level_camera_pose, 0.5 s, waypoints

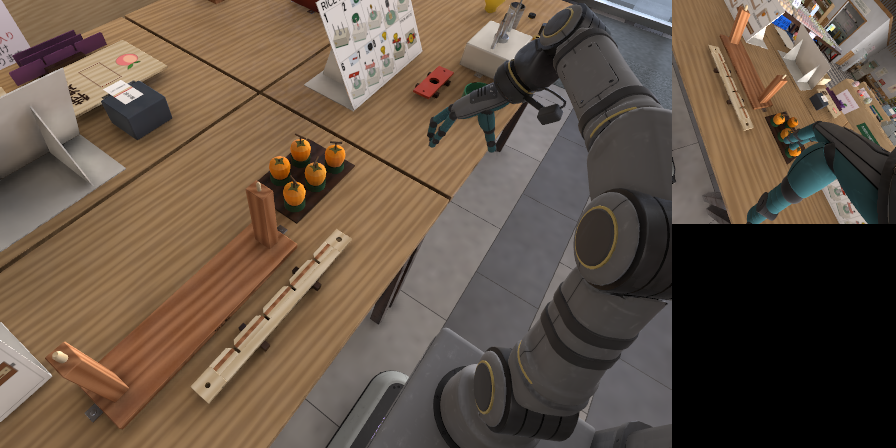R 247 458 499, 14 99 -2, -96 14 25, 81, tips 13 -10 103, 18 89 104, 3 90 105. Base. Camera 757, 5 82 57, 100 -6 0
R562615375514599498404514525081t500500500i500500500m500500500 B500500500

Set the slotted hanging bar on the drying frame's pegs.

R514644362530593522470531410081
